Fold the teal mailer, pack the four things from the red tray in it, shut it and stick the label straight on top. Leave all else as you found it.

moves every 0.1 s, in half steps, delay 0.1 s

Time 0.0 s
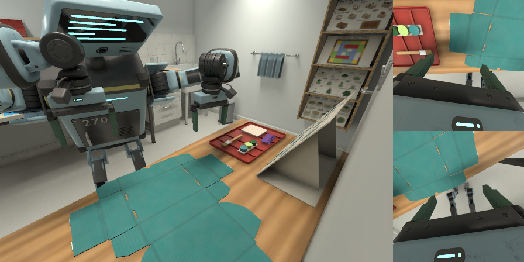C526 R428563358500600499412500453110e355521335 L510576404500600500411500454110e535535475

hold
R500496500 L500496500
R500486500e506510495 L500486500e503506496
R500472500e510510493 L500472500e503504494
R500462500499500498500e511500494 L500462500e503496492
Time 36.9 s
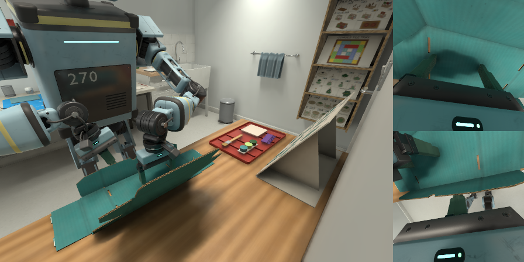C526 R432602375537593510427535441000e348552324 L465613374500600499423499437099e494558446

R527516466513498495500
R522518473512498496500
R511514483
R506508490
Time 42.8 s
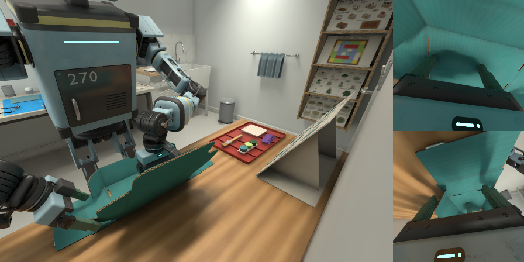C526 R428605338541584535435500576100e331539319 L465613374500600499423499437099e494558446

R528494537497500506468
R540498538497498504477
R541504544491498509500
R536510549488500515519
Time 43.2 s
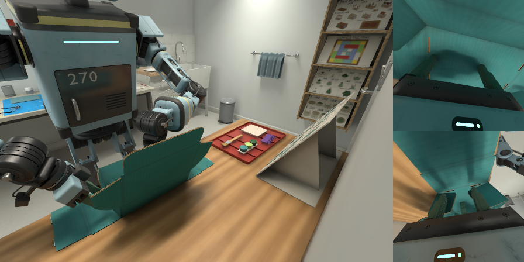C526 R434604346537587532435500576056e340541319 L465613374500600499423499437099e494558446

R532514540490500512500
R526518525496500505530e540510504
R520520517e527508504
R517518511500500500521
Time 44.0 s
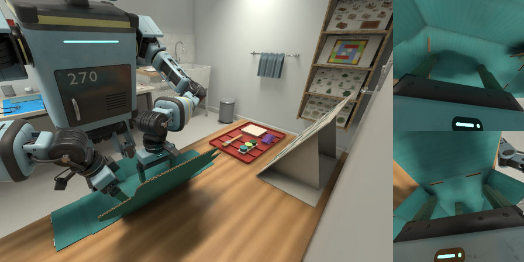C526 R442609356531591526435500576109e352545320 L465613374500600499423499437099e494558446

R497498495
R494494492501500502490
R491492491501500502490
R489492488500500500490
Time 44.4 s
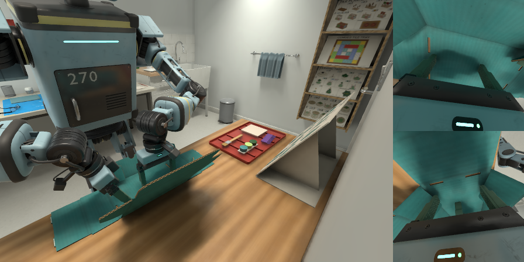C526 R441608356531591527435500576096e351544320 L465613374500600499423499437099e494558446

R478488480500500500490
R469482471502500499490
R458482463507500492500
R454484459511500487510
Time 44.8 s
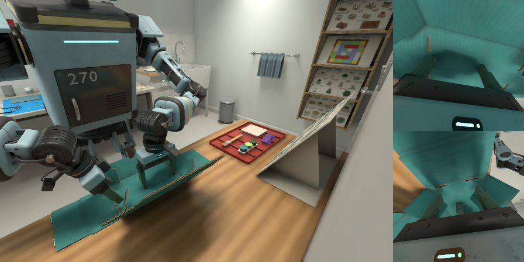C526 R436604351532591528435500576077e342541319 L465613374500600499423499437099e494558446

R457474461502500499500
R468456469484500517533
R482438482469498536500e547458478
R492430488465498545500e582458476
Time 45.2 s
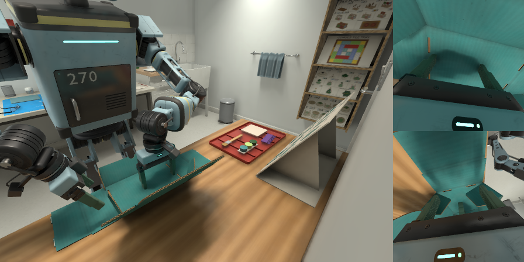C526 R428599344532591526435500576101e335536318 L465613374500600499423499437099e494558446

R500450491474500532500
hold
hold
hold
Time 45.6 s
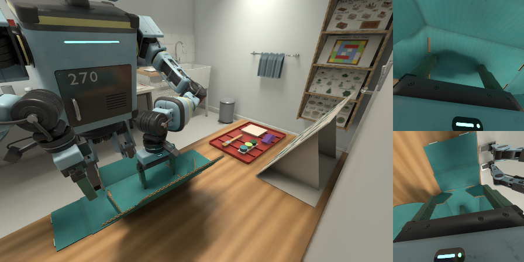C526 R427589343511599510435500576110e347531315 L465613374500600499423499437099e494558446

hold
R502500499
R517502507495500507500
R542504521486500516500
R550512526485500519500
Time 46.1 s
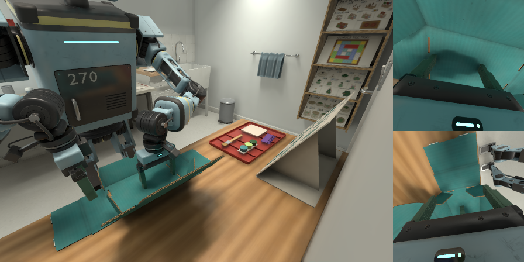C526 R429589344508599507435500576110e355531315 L465613374500600499423499437099e494558446

R531524516490500512500
R510526502496500505500
R502520499
R502512499500500500483
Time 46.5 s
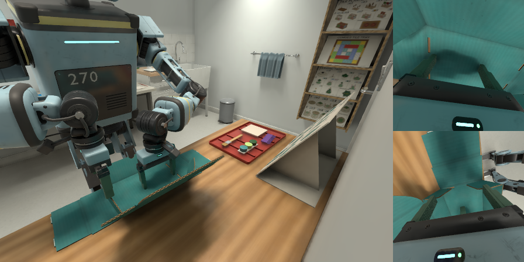C526 R434592347501600500435500576110e363534317 L465613374500600499423499437099e494558446

R501514502
R500516504503500501468 L502500508503498501500
R498516505 L505450509503492501500
R498516505503500501476 L514410518497476506500e532474517
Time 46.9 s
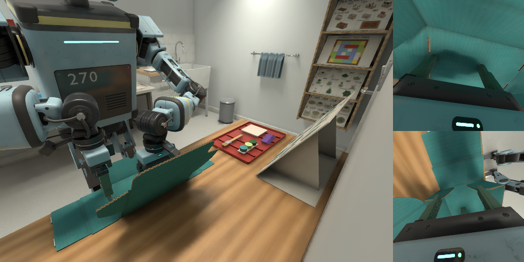C526 R434594348501600499435501576072e363535317 L465612375499600500424500435100e495558446

R499518507 L525406535492454515500
R499520507502500504478 L531430551491440522500
R497522508 L535444559493434526500
R497522508503498501483 L535456559494434528500
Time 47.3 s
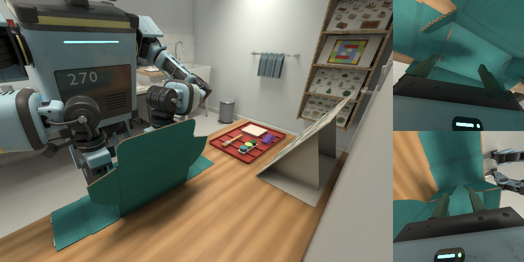C526 R434596348501600500435501576039e364535317 L469596381491599494446490417100e501556455

R497526508 L536472556495436530500
R496522505500500500493 L534488552499436532504
R496524505 L533500551500438536500
R496520505 L533510546502440539500e500508592
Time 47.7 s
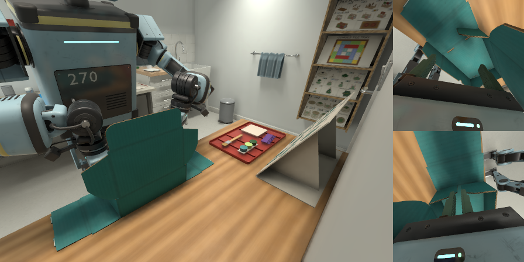C526 R435598349501600499435501576012e364537318 L477589394473595481501481402104e504560480

Re500502500 L532518544504442538500e495506590
L534522543505442540505
R496518505 L534526543503442541500
L531548534504452534500
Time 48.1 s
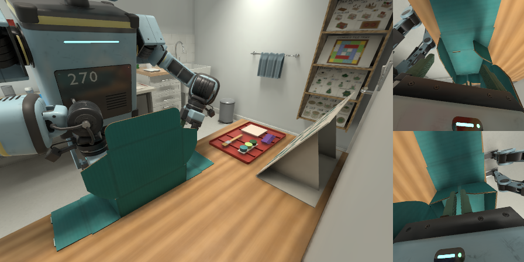C526 R435599349501600499435501576011e364536318 L484592404458585468547491412109e502561499

L524584519502468521500
L514584506501484511500
L505546502500494504500
hold
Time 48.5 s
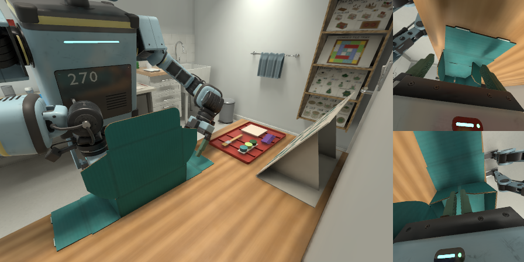C526 R435599349501600499435501576011e364536318 L489607408453579460565500424109e497565505

hold
hold
R496520505 L479500481
R496522505 L461500464503500496496
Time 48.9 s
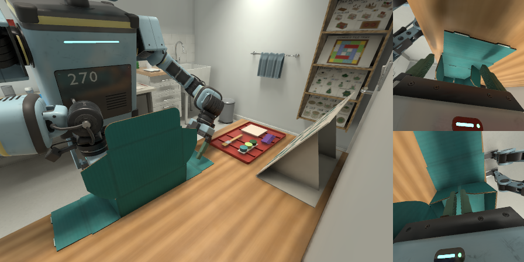C526 R435599349501600499435501576011e364536318 L488607408453579460565500424109e496565504

L476496449510500488500
L503490445516500483477
L505488453512500485500
L487490462507500492467
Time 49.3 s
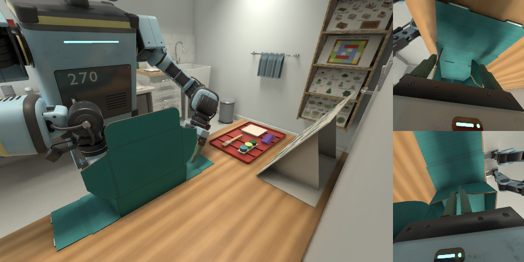C526 R435599349501600499435502576010e364536318 L484605397460585466565500424084e498567491

L468494465
L460498462501500497482
L457502461506500490500
L460506462512500485518
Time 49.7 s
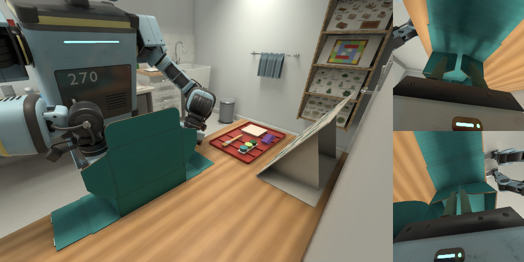C526 R435599349501600499435502576010e364536318 L479604391463587468565500424050e497569484

L468506469510500488500
L475504477504500495534
L480502483
L484502486500500500529
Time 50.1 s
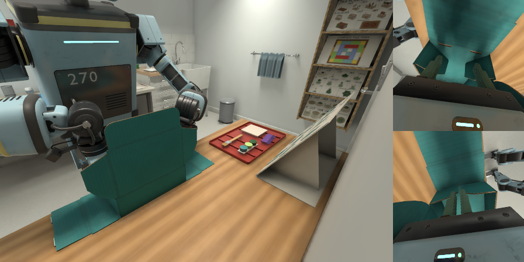C526 R435599349501600499435501576011e364536318 L471605384470592474565500424087e494570473

L487500489
L491502491
L494502492
L497502495501500502490
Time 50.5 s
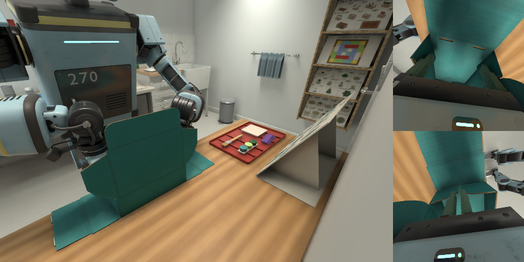C526 R435599349501600499435502576011e364536318 L469605383470592473565499424109e493570472

L503502501501500502490
L510502506501500502490
L518502513
R493522504 L526502520
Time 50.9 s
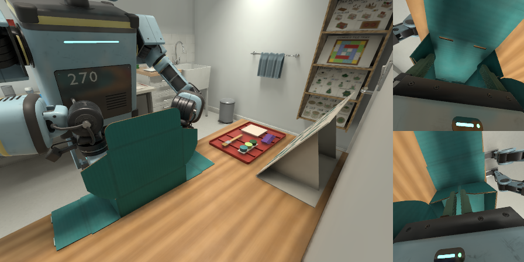C526 R435599349502600499435502576011e364536318 L470605383469591473565500424109e494570473

L533500526500500500500
L539500532499504498460
L554500544500518496460e529474539
L565500552500536491460
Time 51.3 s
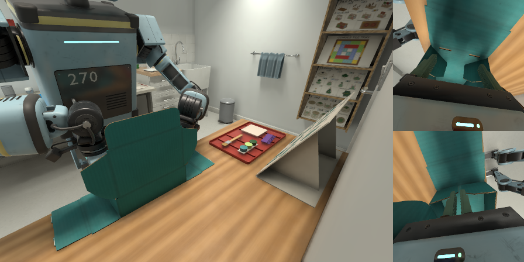C526 R435599349501600499435502576011e364536318 L477605389469592474563499423083e498567480

L561500549501554484464
L548502541499564480469
L544500533499570480500
L542502534501570479489
